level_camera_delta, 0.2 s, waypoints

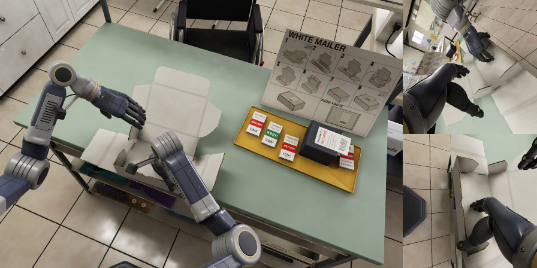R -87 863 376, 21 92 -32, -48 39 79, 96, tips 16 -8 122, 21 106 124, 4 106 126, -13 107 122, -28 103 103. L -221 766 535, 17 97 17, -93 10 36, 96, tips 15 12 123, 21 -106 124, 4 -106 125, -12 -107 121, -28 -104 102. Base. Camera 1753, 3 84 54, 100 -4 0

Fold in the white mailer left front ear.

R502508497496500498500t499500500i500500500m500504500r500500500l500501500 L503507504500500500487t500486502i500514502m500509500r500510500l500506503 B500500500
